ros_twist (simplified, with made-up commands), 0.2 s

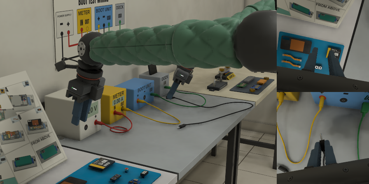R 820 -359 836, 42 4 -91, 9 -100 -1, 10. L 989 253 930, 25 -7 -97, -30 -95 0, 26. Base. Camera 587 1404 1349, 19 -94 -27, -98 -20 1

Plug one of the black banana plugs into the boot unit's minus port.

right_twist: {linear: {x: 0.192, y: -0.134, z: -0.028}, angular: {x: -0.01, y: 0.00, z: -1.26}}
right_gripper: {position: 0.000}
left_twist: {linear: {x: 0.000, y: 0.000, z: 0.000}, angular: {x: 0.00, y: 0.00, z: 0.00}}
left_gripper: {position: 0.026}
cmd_vel: {linear: {x: 0.000, y: 0.000}, angular: {z: 0.00}}
